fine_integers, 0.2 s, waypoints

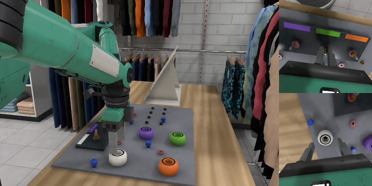R 500 -231 74, 0 0 -100, 30 95 0, 68. L 481 58 50, 0 0 -100, 30 96 0, 12. Base. Camera 503 -834 421, 10 95 -30, 100 -10 1
50048,-23069,7449,4834,31028,69,6836,48077,5781,5045,4709,31056,-30,1197,0,0,0

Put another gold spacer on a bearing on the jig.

50065,-23070,7436,4844,31020,75,6836,48068,5738,5068,4711,31055,-36,2697,4,-2,-2
